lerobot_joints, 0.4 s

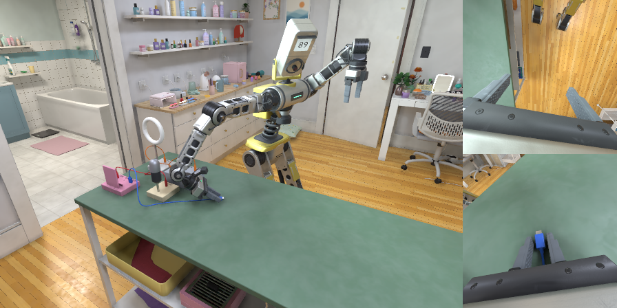R joints 15 96 -113 59 33 85 -165, 102 -580 815, 48 60 -64, 78 -62 0, 28. L joints 132 3 -100 70 -48 98 -114, 403 -32 1198, 0 0 -100, 0 100 0, 110. Torso joints 401. Base. Camera 849 -1260 1485, -63 65 -42, 72 69 -2
{"right_j1.pos": 15.0, "right_j2.pos": 96.1, "right_j3.pos": -112.9, "right_j4.pos": 59.4, "right_j5.pos": 32.6, "right_j6.pos": 85.0, "right_j7.pos": -164.6, "right_grip.pos": 25, "left_j1.pos": 132.1, "left_j2.pos": 3.4, "left_j3.pos": -100.0, "left_j4.pos": 70.1, "left_j5.pos": -48.2, "left_j6.pos": 98.2, "left_j7.pos": -113.9, "left_grip.pos": 100, "t1.pos": 401.3, "forward.pos": 0.0, "left.pos": 0.0, "turn_left.pos": 0.0}

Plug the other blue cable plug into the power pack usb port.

{"right_j1.pos": 15.1, "right_j2.pos": 97.1, "right_j3.pos": -112.2, "right_j4.pos": 60.4, "right_j5.pos": 31.4, "right_j6.pos": 83.9, "right_j7.pos": -164.3, "right_grip.pos": 0, "left_j1.pos": 132.1, "left_j2.pos": 3.3, "left_j3.pos": -100.0, "left_j4.pos": 70.0, "left_j5.pos": -48.2, "left_j6.pos": 98.3, "left_j7.pos": -114.0, "left_grip.pos": 100, "t1.pos": 401.2, "forward.pos": -0.1, "left.pos": 0.0, "turn_left.pos": 0.0}
